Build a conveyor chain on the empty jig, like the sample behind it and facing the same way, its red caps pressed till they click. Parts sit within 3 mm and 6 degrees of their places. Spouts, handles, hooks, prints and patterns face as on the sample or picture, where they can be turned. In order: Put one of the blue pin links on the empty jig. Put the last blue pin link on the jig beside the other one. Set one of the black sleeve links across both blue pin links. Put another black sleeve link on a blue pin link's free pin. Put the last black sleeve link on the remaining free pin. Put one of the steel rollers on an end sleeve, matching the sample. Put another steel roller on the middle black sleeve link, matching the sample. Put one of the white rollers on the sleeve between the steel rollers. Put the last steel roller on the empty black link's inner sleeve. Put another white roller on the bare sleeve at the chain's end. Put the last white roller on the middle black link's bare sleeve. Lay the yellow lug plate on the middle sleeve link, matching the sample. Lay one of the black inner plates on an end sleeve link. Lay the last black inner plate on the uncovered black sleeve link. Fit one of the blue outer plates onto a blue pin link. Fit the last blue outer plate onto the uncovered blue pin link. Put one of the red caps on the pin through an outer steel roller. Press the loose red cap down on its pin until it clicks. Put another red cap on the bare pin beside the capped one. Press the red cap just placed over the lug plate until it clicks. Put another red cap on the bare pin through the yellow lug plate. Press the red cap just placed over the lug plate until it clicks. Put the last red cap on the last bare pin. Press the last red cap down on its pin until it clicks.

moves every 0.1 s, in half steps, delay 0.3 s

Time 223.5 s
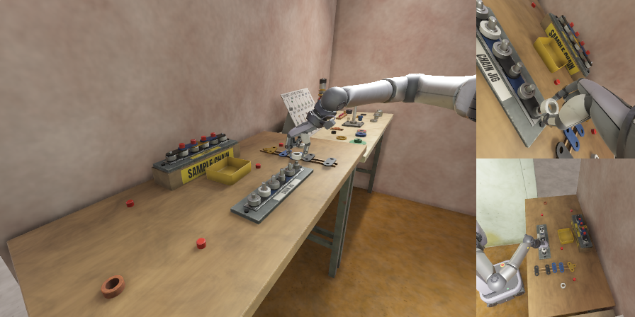C522 R545567418500600500409500541018t512518604i513559605m506538553r491536547e639521431

R501514499
R500514497
R500514500
R499514499
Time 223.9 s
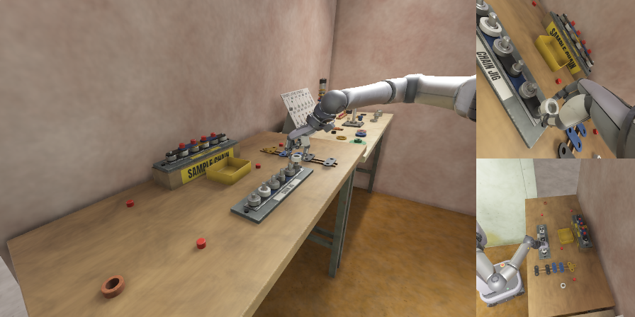C522 R545569418500600500409500541018t512518604i513559605m506538553r491536547e639522431

R499514499
R500514497
R501514499
R501514499
